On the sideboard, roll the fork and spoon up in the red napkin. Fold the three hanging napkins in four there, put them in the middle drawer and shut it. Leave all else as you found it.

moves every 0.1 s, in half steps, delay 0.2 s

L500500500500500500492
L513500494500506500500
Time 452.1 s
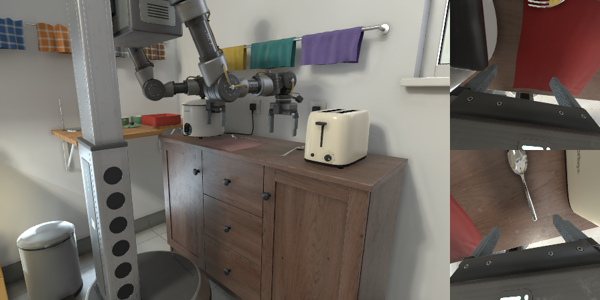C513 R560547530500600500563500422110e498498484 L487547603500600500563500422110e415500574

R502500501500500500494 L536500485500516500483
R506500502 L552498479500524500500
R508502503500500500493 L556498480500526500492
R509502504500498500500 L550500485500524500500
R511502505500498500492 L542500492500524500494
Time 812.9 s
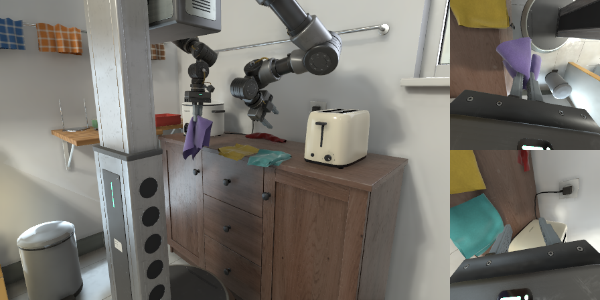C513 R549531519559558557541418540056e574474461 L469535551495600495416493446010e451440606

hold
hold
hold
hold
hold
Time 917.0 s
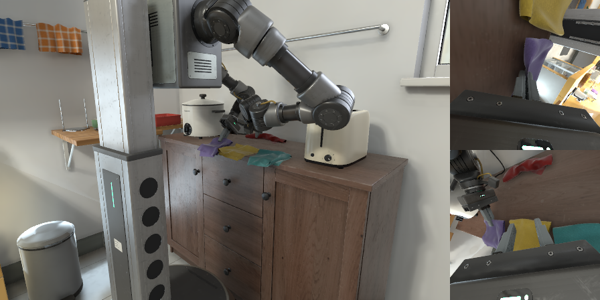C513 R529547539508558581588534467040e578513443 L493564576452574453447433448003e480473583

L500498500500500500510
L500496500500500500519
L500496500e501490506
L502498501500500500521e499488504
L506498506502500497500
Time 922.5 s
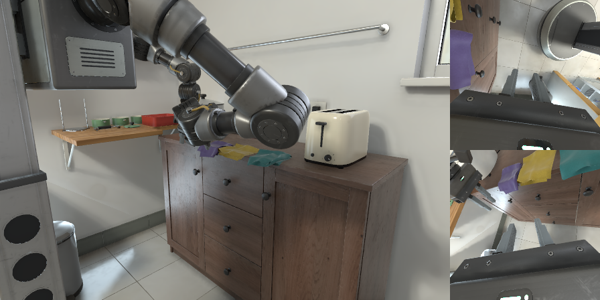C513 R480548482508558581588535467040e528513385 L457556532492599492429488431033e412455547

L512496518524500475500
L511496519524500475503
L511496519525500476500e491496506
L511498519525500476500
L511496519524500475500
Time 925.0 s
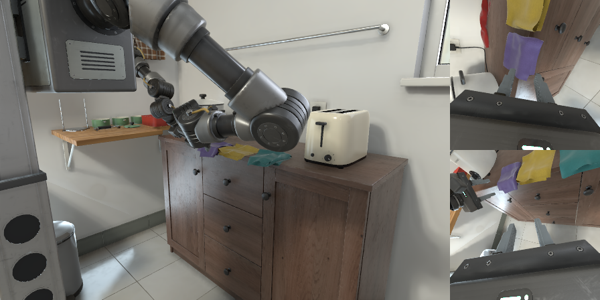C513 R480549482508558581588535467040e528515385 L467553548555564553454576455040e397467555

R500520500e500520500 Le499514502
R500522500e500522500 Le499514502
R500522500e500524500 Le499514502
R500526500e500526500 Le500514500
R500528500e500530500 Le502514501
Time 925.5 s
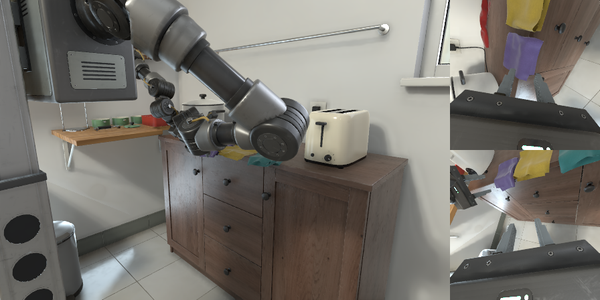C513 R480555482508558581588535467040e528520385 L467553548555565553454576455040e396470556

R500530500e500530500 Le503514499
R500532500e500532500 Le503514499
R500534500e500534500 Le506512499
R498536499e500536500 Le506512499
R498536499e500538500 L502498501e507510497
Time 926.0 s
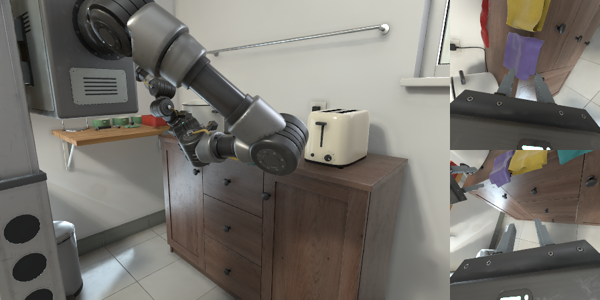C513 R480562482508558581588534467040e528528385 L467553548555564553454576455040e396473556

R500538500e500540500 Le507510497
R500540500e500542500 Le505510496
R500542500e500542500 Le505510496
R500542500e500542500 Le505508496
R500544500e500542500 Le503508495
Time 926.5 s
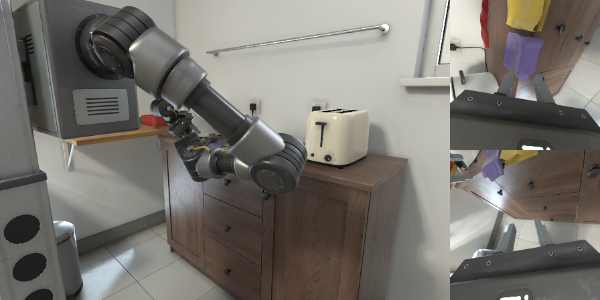C513 R480573482508558581588534467040e528539385 L467553548555565553454576455040e397476556

R500544500e500542500 Le502508497
R500546500e500542500 Le501508496
R500546500e498544499 Le499508494
R500546500e498544499 Le496508495
R500546500e498544499 Le496508495
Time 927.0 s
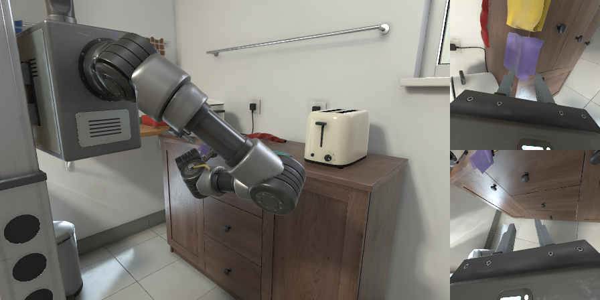C513 R480586482508557581588535467040e528553385 L467553549555564553454576455040e397479555

R498548499e498544499 Le496508495
R498544499e500542500 Le494508494
R500540500e500540500 Le494508494
R500540500e500540500 Le493510496
R500540500e500540500 Le492510494
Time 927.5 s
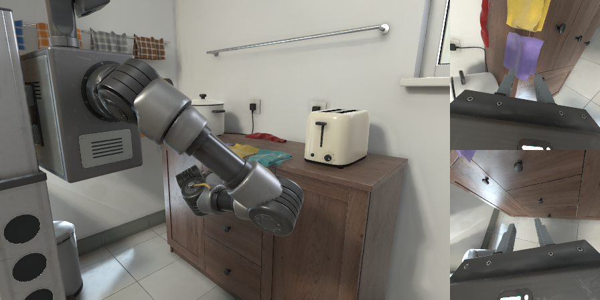C513 R479598482508558581588535467040e528562385 L467553549555564553454576455040e396480554

R500538500e500540500 Le492510494
R500538500e500540500 Le492510494
R500540500e500540500 Le490512493
R500540500e500540500 Le490512493
R500540500e500540500 Le490512493
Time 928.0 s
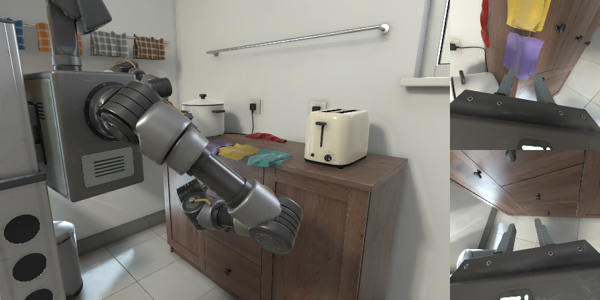C513 R480609482508558581588534467040e528575385 L467553549555564553454576455040e393484553

R500538500e500540500 Le490514493
R500538500e500540500 Le490514493
R500538500e500540500 Le488514492
R500540500e500540500 Le488514492
R500540500e500540500 Le488516492
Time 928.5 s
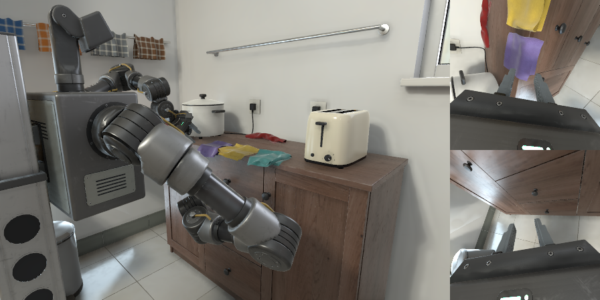C513 R480619482508557581588534467040e528583385 L467553548555564553454576455040e390486551

R498540499e502540501 Le488516492
R498538499e502540501 Le488518492
R500536500e502540501 Le488518492
R500534500e502538501 L500500500e488518492
R500534500e502538501 Le489518491
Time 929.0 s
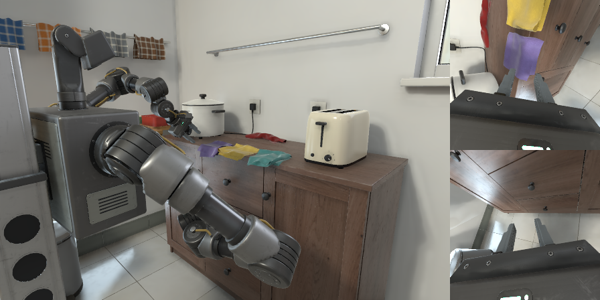C513 R479630482508558581588535467040e528594385 L467553549555565553454576455040e387491549

R500530500e502536501 Le489518491
R500528500e502532501 Le491516492
R500528500e500528500 Le493514493
R500526500e500526500 Le494512494
R500524500e500524500 Le494512494
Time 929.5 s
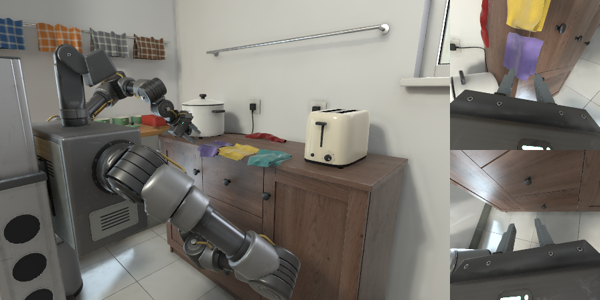C513 R480638482508558581588534467040e528604385 L467553548555565553454576455040e384495547

R500520500e500522500 Le496512495
R500518500e500518500 Le496510495
R500516500e500516500 L500502500e498508496
R500514500e500514500 Le498508496
R500512500e500512500
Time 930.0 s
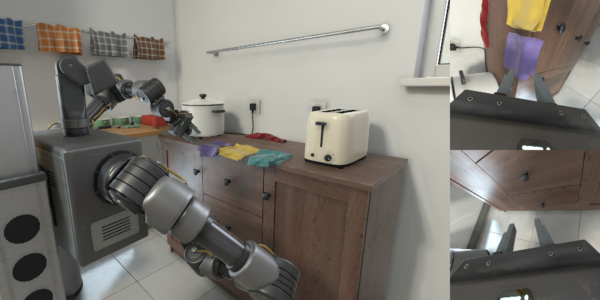C513 R480644482508558581588534467040e528610385 L467553549555565553454576455040e382498546

R500510500e500510500
R500508500
hold
hold
hold
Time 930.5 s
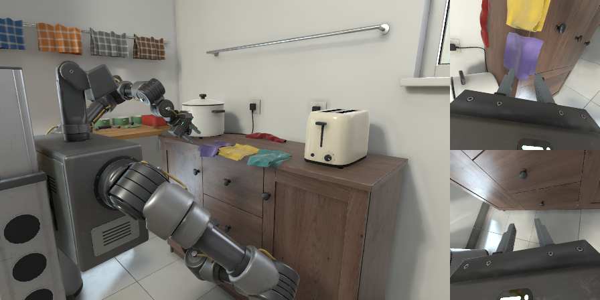C513 R480647482508558581588534467040e528613385 L467553548555565553454576455040e381500545

R505506537495506497504
R511512574490512493507
R513512590488516492500
R510512586488516490503
R512510580488516490500e458532563
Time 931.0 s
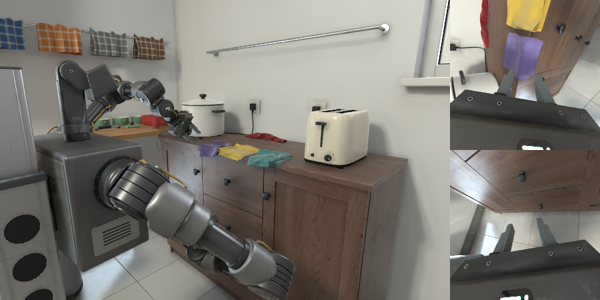C513 R481649492515561578587530460047e528612394 L467553549555565553454576455040e381500545

R513512575488516492503e438554547
R515514568488516492500
R512514565487516491503
R512514561487516491500
R514514559488516492503
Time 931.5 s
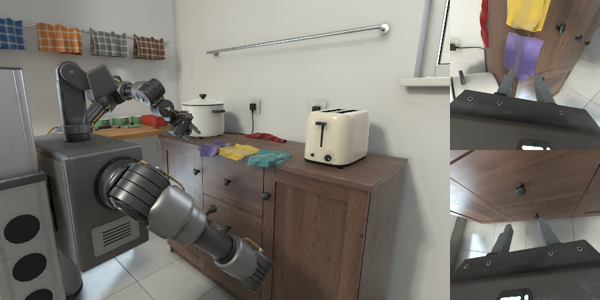C513 R485652513531566568582518445056e517620413 L467553549555565553454576455040e381500545

R516512552489514491500
R517512547489514491503
R520512539489516491500
R520512535489514491500
R520514528493508496500
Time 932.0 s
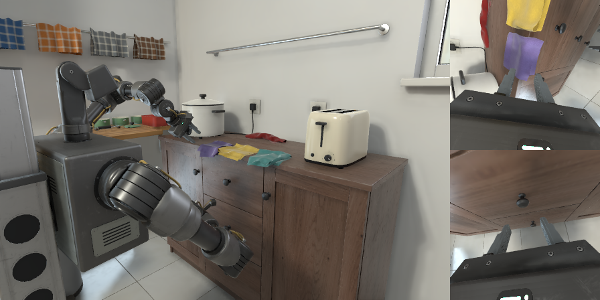C513 R490656528547570553572504431062e504620432 L467553549555565553454576455040e381500545

R522514524498504499497 L500500500
R523514523
R522514522500500500496
R518514519
R518514519
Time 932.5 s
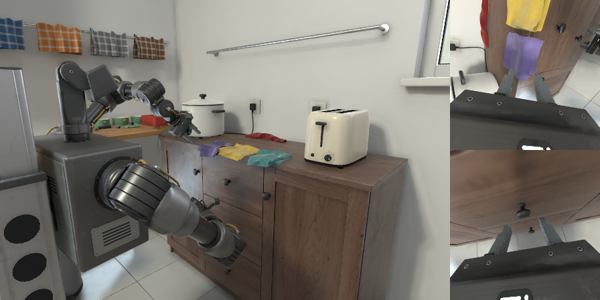C513 R495660534551571549569500428058e501619437 L467553549555565553454576455040e381500545

R518514517
R517514514500500500496
R516514513
R514514512
hold
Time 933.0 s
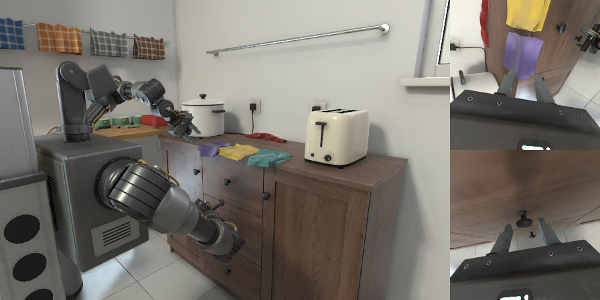C513 R500664539551571549569500428054e500618439 L467553549555565553454576455040e381500545

R502502501
hold
R500500500
R500500500500500500460
R500500500500500500460
R500500500500500500460
R500500500500500500460
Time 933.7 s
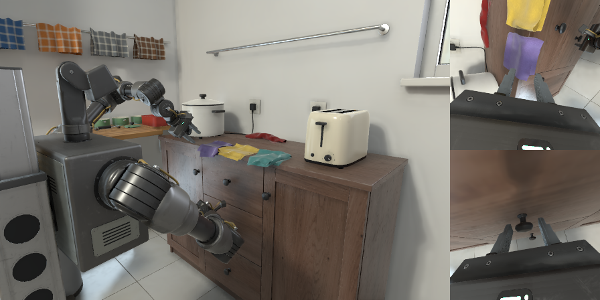C513 R501665540551571549570500428053e499617440 L467553549555565553454576455040e381500545

R501500498500500500466
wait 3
R499500497
R496500495
R492500490
R489500488
R487500487
R487500487
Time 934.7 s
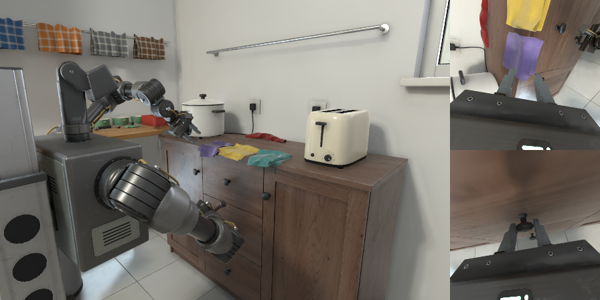C513 R501665540551571549570500428034e499618440 L468553549555565553454576455040e381500545

R487500487
R487500487
R487500487
R487500484
R489500488
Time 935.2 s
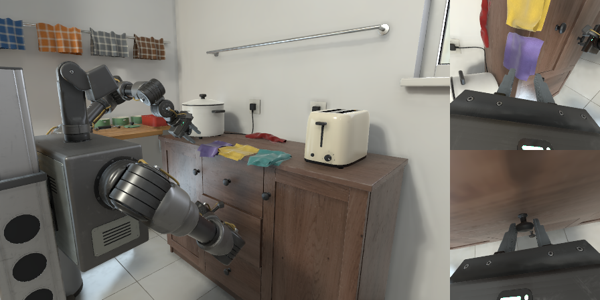C513 R499665538551571549570500428034e500618439 L468553549555565553454576455040e381500545

hold
hold
R494500494
R492500490
R487500487
R480500480
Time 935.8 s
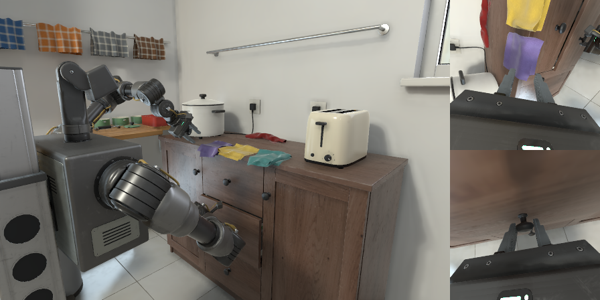C513 R497665537551571549570500428034e500619438 L467553549555565553454576455040e381500545

R473500472
R465500465
R462498460
R457498457
R453498455
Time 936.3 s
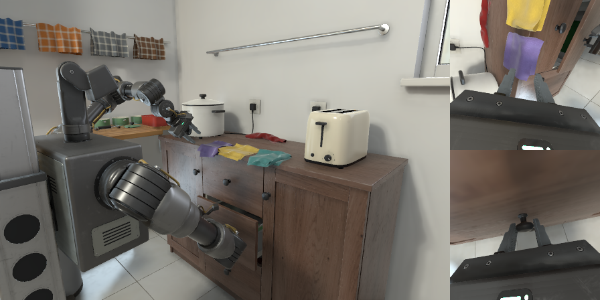C513 R492665531551570550570500428034e501620435 L468553549555565553454576455040e381500545

R451498451
R449498450
R449498450
R449498450
R448498449
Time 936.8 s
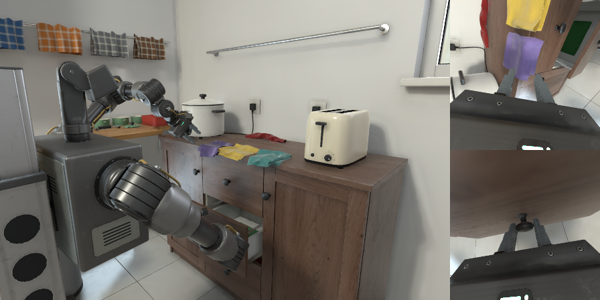C513 R480665519551570550570501428034e503620433 L468553549555565553454576455040e381500545

R449498450
R453498455
R459498461
R465498465
R468498469
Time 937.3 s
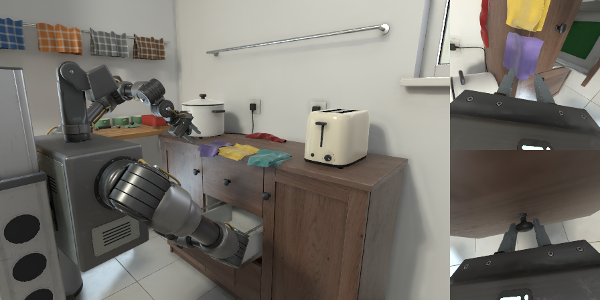C513 R469665508551571550570501428034e503619435 L468553549555565553454576455040e381500545

R475498476
R482498483
R489498491
hold
hold
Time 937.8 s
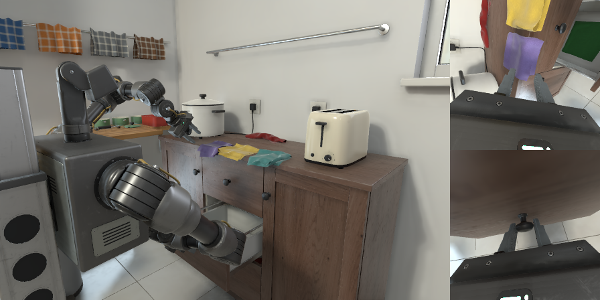C513 R463665503551571550570501428034e502619436 L468553549555565553454576455040e381500545

R493498493
R489498491
R486498488
R487498487
R486498486
R486498486
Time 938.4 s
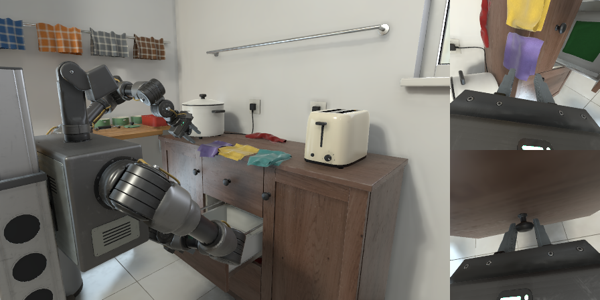C513 R462665501551571550570501428034e501619437 L468553549555565553454576455040e381500545

R486498486
R486498488
R486498488
R484498487
R486498486
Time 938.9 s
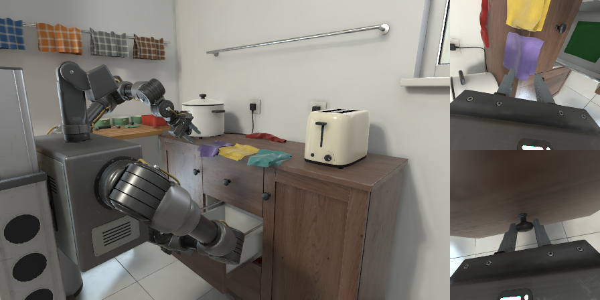C513 R460665500551571550570501428034e501619437 L467553549555565553454576455040e381500545

R486498486
R484498487
R486498486
R486498486
R484498487
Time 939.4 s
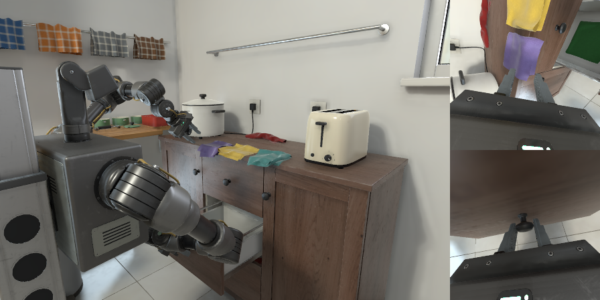C513 R457665497551571550570501428034e500619438 L468553549555565553454576455040e381500545

R484498487
R484498487
R484498487
R484498487
R486498486
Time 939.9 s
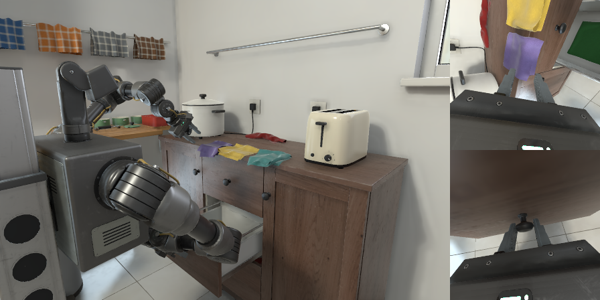C513 R455665495551571550570500428034e499619438 L468553549555565553454576455040e381500545

R486498486
R484498487
R484498487
R484498487
R484498487
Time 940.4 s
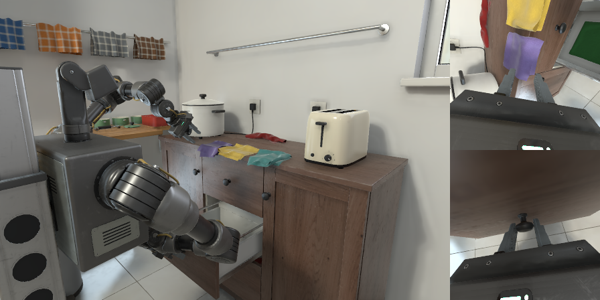C513 R453665493551571550570500428034e498619439 L467553549555565553454576455040e381500545

R486498488
hold
hold
hold
R500500500500500500500
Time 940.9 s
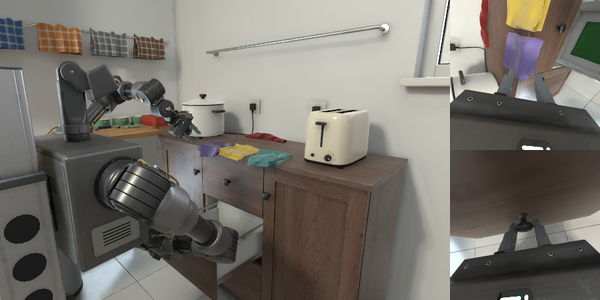C513 R451665491551570550570500428034e497620439 L468553549555565553454576455040e381500545

hold
hold
hold
R500500500500500500520
hold
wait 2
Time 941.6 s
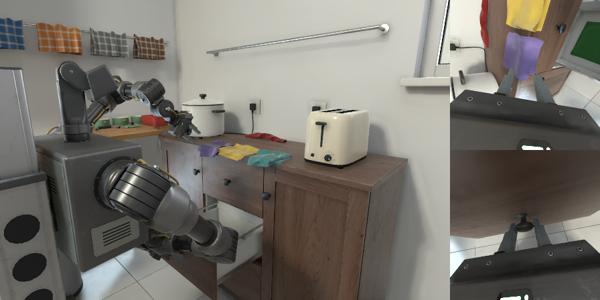C513 R451665491551570550570500428038e497620439 L467553549555565553454576455040e381500545

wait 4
R500498500
R500496500
R500490500e500490500 L500502500e503496502
R500486500e500484500 Le507492504
R500482500e500478500 Le507488504
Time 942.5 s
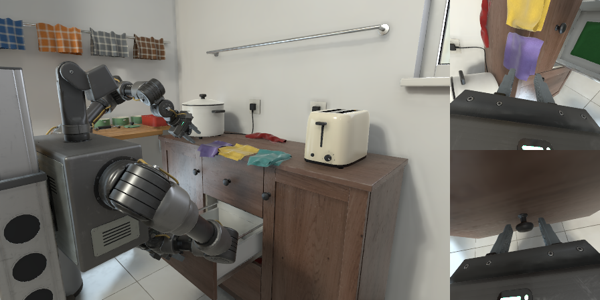C513 R451665491551571550570500428054e497620439 L467553549555565553454576455040e381500545

R498478499e500476500 Le508488506
R500472500e500472500 Le510486507
R500468500e500468500 Le510484507
R500464500e500464500 Le512484508
R500462500e500462500 Le513482509
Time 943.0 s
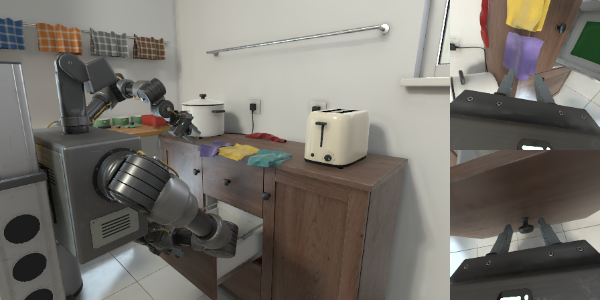C513 R451659491551570550570500428054e497614439 L467554549555565553454576455040e383497547

R500458500e500458500 Le514480507
R501458498e500458500 Le514480507
R500456500e500458500 Le514482507
R500456500e500458500 Le514484507
R500456500e500458500 Le514484507
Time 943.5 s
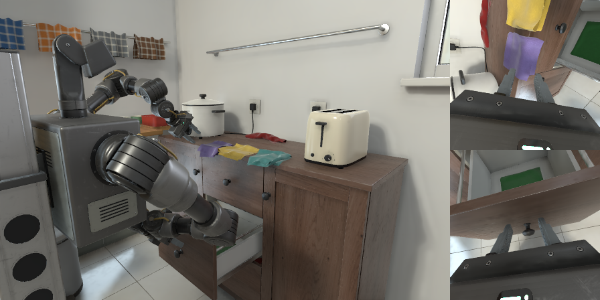C513 R451649491551571550570500428054e497603439 L467553549555564553454576455040e386492549

R500456500e500458500 Le514484507
R500458500e500458500 Le514484507
R500460500e500458500 Le514484507
R500464500e500458500 Le514486507
R500466500e500464500 Le513488506
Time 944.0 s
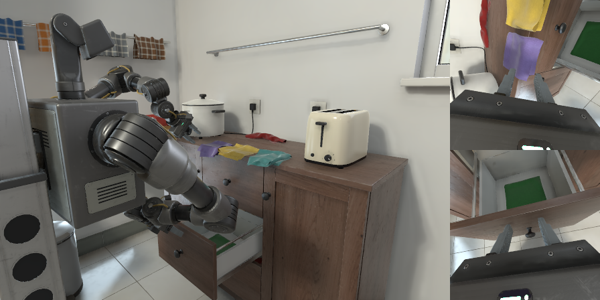C513 R451637491551571550570500428054e497592439 L468554549555564553454576455040e390487551

R500470500e500468500 Le509490504
R498474499e500474500 L498498499e508492503
R500478500e500478500 Le506494502
R500482500e500484500 L500498500
R500486500e502488501
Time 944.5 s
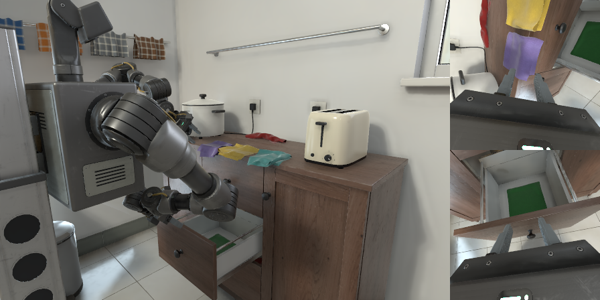C513 R451628491551571550570500428054e497582439 L467554549555565553454576455040e393484552

R500492500
hold
hold
R519480496496494495500
R539460495493488488497
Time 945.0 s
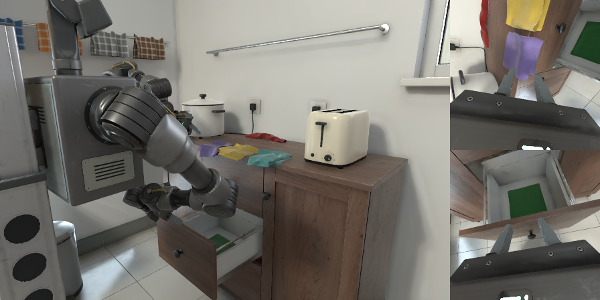C513 R451625491551571550570500428054e497580439 L467554549555565553454576455040e393484553

R549452494492486487500
R548454496492486487500
R547456495491486485500
R547454495491486485497
R547454495493486486500
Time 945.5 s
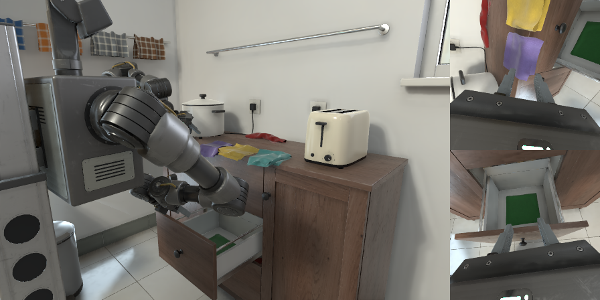C513 R460616490551569550576490436051e505577436 L467553549555564553454576455040e393484553

R544458495493486488500
R528474497496492492500
hold
hold
hold
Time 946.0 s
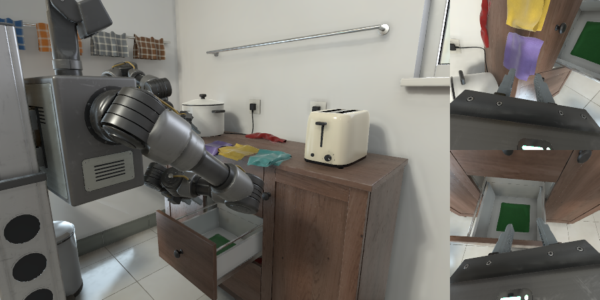C513 R472606489553567552581478446048e514573431 L467553549555564553454576455040e393484553

hold
R497500501500498500500
R494504501497496501500
R492508502493492503500e500504493
R489512505492486504500e502506487
